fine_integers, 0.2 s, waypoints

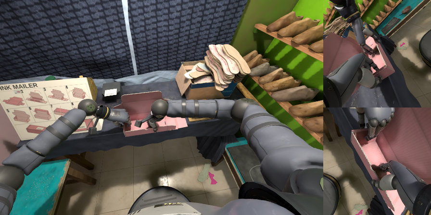R 462 -36 783, -26 -16 -95, 86 41 -30, 51, tips 19 42 125, 21 105 124, 2 111 121, -12 107 122, -28 104 102. L 508 122 794, 10 -5 -99, 0 100 -5, 4, tips 15 -32 123, 16 -59 124, 7 -44 67, -10 -41 60, -22 -41 55. Base. Head -10 50. Camera 122 -13 1375, 64 -11 -76, -17 -98 0
46220,-3620,78251,-15868,-25171,4147,5129,1884,4185,12468,2119,10532,12436,188,11097,12141,-1217,10655,12163,-2803,10431,10225,50750,12157,79372,4,30410,-804,421,1515,-3223,12314,1599,-5921,12394,666,-4367,6726,-956,-4133,6018,-2172,-4062,5456,0,0,0,-1756,8717

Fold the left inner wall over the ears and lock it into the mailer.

45772,-3903,77071,-15551,-24808,4778,3649,1887,4457,12371,2124,10567,12447,388,10863,12398,-1223,10651,12167,-2780,10397,10197,50878,12257,78563,-82,30459,-2184,0,1814,-5281,11611,1898,-4476,11795,661,-4374,6748,-1056,-4133,5918,-2072,-4062,5356,1,2,-1,-1760,8716
